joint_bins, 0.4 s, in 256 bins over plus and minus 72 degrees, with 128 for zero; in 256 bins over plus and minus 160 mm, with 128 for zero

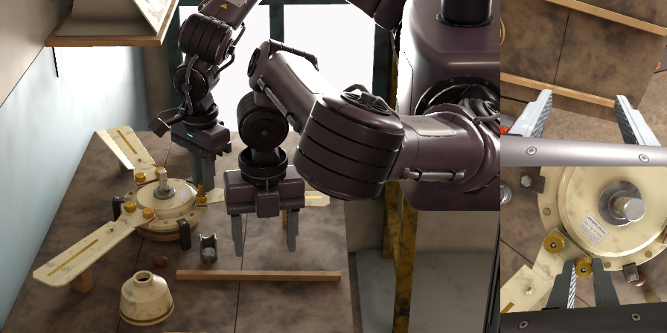R joints 116 28 -119 104 -69 18 -65, 472 -115 78, 0 0 -100, 74 -67 0, 18. L joints 127 50 -110 135 -79 22 -86, 347 170 143, 0 -1 -100, -98 -18 0, 67. Torso joints 640. Base. Camera 290 1168 861, 6 -86 -50, -100 -6 -3

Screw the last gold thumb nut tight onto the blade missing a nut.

124 130 133 127 124 126 205 22 128 128 128 128 128 128 128 156 128 128 128 128
